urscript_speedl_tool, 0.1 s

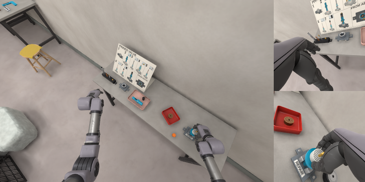R 442 932 123, 0 100 0, 14 0 99, 34, tips 16 23 124, 23 71 125, 5 71 125, -12 43 55, -28 40 51. L -276 817 339, 0 100 0, 4 0 -100, 96, tips 15 12 123, 26 -105 124, 5 -106 125, -16 -106 122, -40 -102 103. Base. Camera 1034, 0 89 45, 100 0 0

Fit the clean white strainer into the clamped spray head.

speedl(in_tool([0.000, 0.000, 0.000, -0.01, 0.00, -0.04]), a=5) # right
rq_move(204) # right
set_thumb([-0.007, -0.060, 0.012]) # right
set_index([0.005, 0.027, 0.002]) # right
set_middle([0.000, 0.032, 0.008]) # right
set_ring([0.000, 0.000, 0.000]) # right
set_little([0.000, 0.000, 0.000]) # right
speedl(in_tool([0.000, 0.000, 0.000, 0.00, 0.00, 0.00]), a=5) # left
rq_move(0) # left
set_thumb([0.000, 0.000, 0.000]) # left
set_index([0.000, 0.000, 0.000]) # left
set_middle([0.000, 0.000, 0.000]) # left
set_ring([0.000, 0.000, 0.000]) # left
set_little([0.000, 0.000, 0.000]) # left
set_base([0.000, 0.000, 0.00])
